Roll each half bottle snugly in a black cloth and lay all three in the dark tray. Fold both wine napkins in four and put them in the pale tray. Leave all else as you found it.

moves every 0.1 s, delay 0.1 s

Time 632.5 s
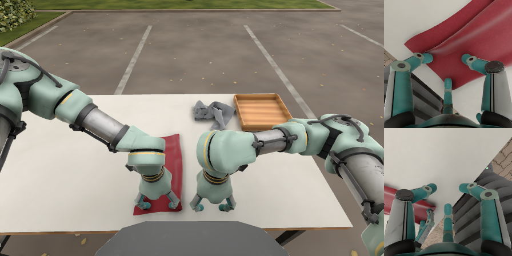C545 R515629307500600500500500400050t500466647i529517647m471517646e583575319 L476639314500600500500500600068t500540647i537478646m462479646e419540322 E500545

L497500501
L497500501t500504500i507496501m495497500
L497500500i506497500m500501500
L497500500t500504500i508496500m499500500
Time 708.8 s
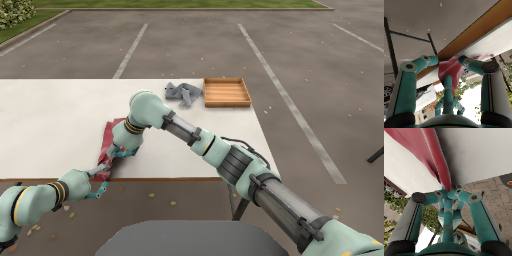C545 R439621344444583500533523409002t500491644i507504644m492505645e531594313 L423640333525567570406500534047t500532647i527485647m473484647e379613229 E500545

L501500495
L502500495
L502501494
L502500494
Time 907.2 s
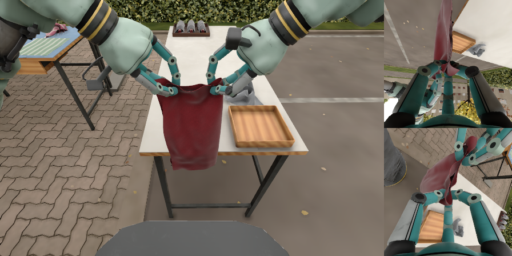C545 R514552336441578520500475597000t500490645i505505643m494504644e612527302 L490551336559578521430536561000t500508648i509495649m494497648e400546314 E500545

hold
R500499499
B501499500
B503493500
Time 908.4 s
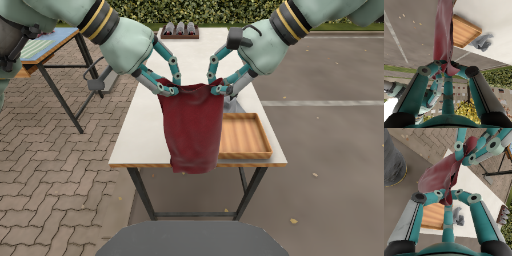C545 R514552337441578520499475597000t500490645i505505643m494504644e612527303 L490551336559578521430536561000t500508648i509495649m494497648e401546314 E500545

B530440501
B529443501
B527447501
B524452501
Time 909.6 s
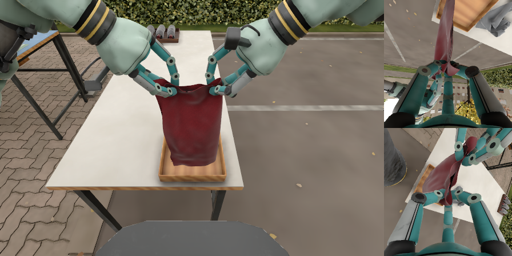C545 R514551336441578520499474597000t500490645i505505643m494504644e612527303 L490551336559578522430536561000t500508648i509495649m494497648e400546314 E500545

hold
hold
hold
hold
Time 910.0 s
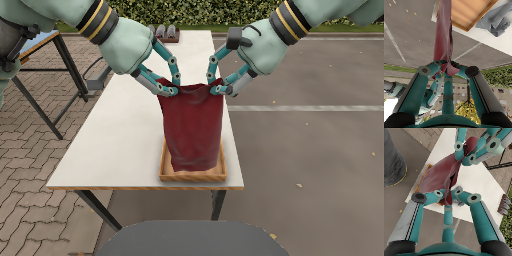C545 R514552336441578520499475597000t500490645i505505643m494504644e611527302 L490551336559578521430536561000t500508648i509495649m494497648e400546314 E500545

hold
hold
hold
hold
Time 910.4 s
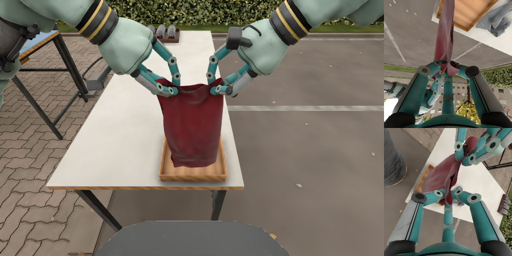C545 R514552336441578520499475597000t500490645i505505643m494504644e612527303 L490551336559578521430536561000t500508648i509495649m494497648e400546314 E500545

hold
hold
hold
hold
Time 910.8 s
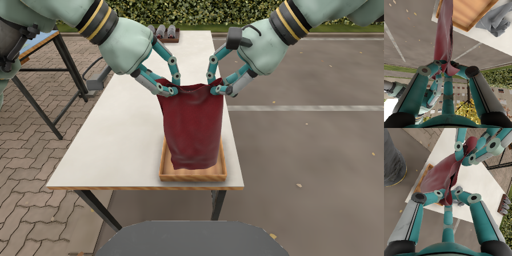C545 R514552336441578520499475597000t500490645i505505643m494504644e612527302 L490551336559578521430536561000t500508648i509495649m494497648e400546314 E500545

hold
hold
hold
hold
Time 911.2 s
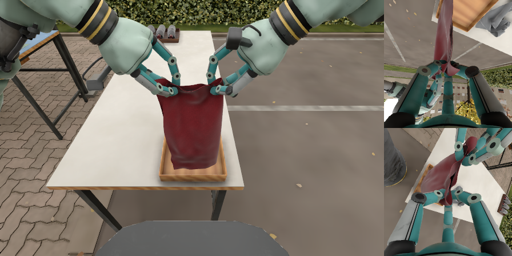C545 R514552336441578520499475597000t500490645i505505643m494504644e612527302 L490551336559578521430536561000t500508648i509495649m494497648e400546314 E500545

hold
hold
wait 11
R499501499 L499500499
R499503500 L499502500
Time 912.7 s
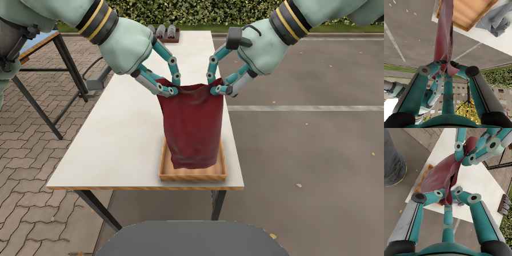C545 R514552337441578520499475597000t500490645i505505643m494504644e612527302 L490551336559578521430536561000t500508648i509495649m494497648e400546314 E500545

R498506501 L498505501
R498507501 L498508502
R498510502 L497511503
R498512503 L497512504500501500500
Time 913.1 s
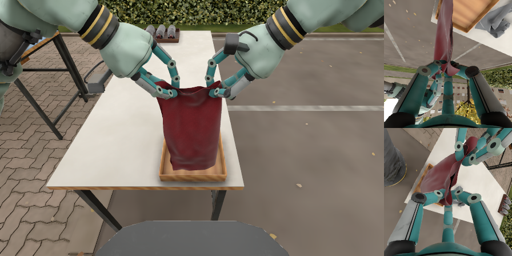C545 R513555337441578520499475597000t500490645i505505643m494504644e611529303 L490554337559578521430536561000t500508648i509495649m494497648e399549314 E500545

R498514503501501500500 L497513504
R499515503 L498514503
R500515503 L499514503
R500515503 L500515502
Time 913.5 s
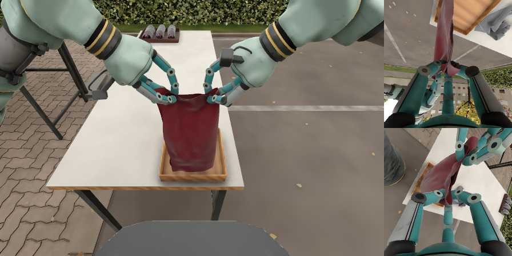C545 R513561339441578521500474597000t500490645i505505643m494504644e612532304 L489560339559578521430537561000t500508648i509495649m494497648e398553313 E500545

R500514503 L500514503
R500513503 L500513503
R500510506 L500510506
R500508508 L500508509
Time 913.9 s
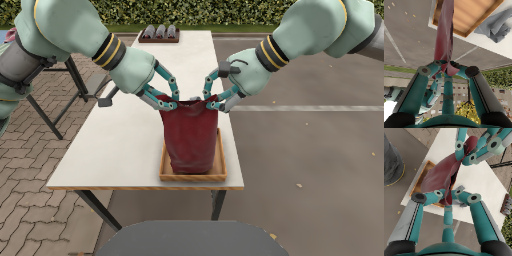C545 R513566341441578521500474597000t500490645i505505643m494504644e612535305 L489565341559578521430537562000t500508648i509495649m494497648e398556313 E500545

R500507512 L500507512
R500506514 L500506513
R500505515 L500505514
R500505515 L500505515
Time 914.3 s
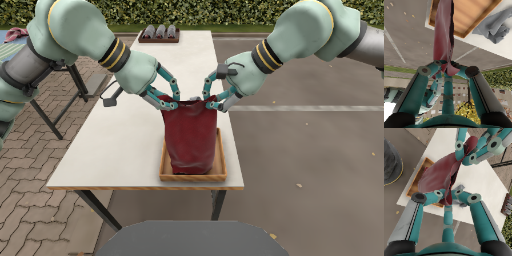C545 R513569346441578521500474597000t500490645i505505643m494504644e611537306 L489568346559578521430537561000t500508648i509495649m494497648e398558313 E500545

R500506514 L500506515
R500507513 L500506514
R500507512 L499507513
R500507512 L499507512
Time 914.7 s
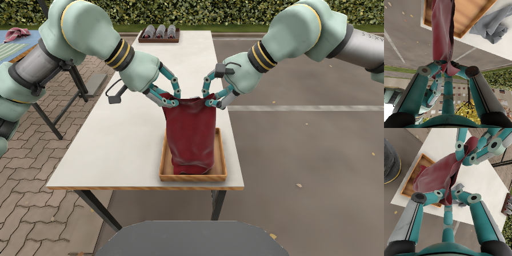C545 R513571351441578521500474597000t500490645i505505643m494504644e609539308 L489570352559578521430537562000t500508648i509495649m494497648e400559313 E500545

R500507512 L500508512
R500507512 L500508512
R500508512 L500508512
R500508512 L500508511
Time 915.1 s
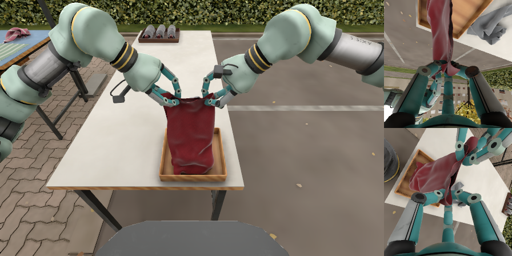C545 R513575356441578521500474597000t500490645i505505643m494504644e608541309 L489574357559578521430537562000t500508648i509495649m494497648e401561314 E500545

R500507510 L500507510
R500506508 L500505508
R500504506 L500504506
R500503504 L500502503
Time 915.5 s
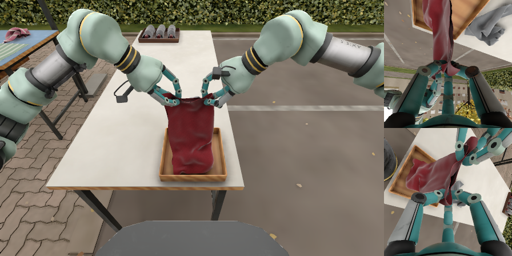C545 R513577360441578521500474597000t500490645i505505643m494504644e606543310 L489576360559578521430537562000t500508648i509495649m494497648e402562314 E500545

L500501501
hold
hold
hold
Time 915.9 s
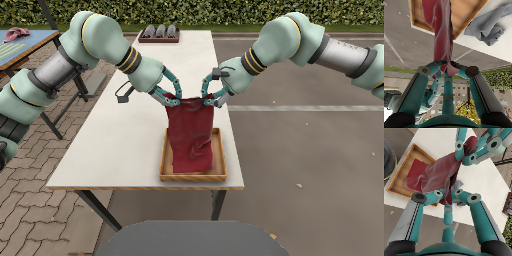C545 R513578361441578521500474597000t500490645i505505643m494504644e606543310 L489577361559578521430536562000t500508648i509495649m494497648e402563314 E500545

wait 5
R500499501 L499499501
R500499503 L499499503
R500499505 L499499506
R500499507 L499499508
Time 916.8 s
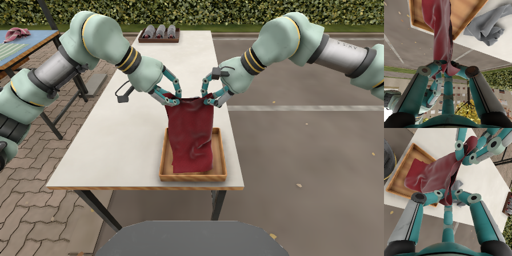C545 R513578362441578521500474597000t500490645i505505643m494504644e605543311 L489577362559578521430537562000t500508648i509495649m494497648e402562315 E500545

R500500509 L499500510
R500501510 L500501510
R500504510 L500504510
R500506510 L500507509501500501500
